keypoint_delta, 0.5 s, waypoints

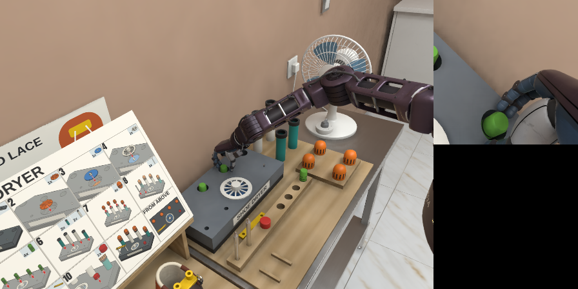R -29 702 881, -4 100 2, -84 -5 55, 35, tips 13 14 105, 20 61 105, 5 61 105, -9 34 54, -18 34 49. Base. Camera 794, -4 57 82, 100 8 0

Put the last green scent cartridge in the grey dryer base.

R563473495507500498498501501t500501500i500502500m500502500r500500501l500500500 B500500500
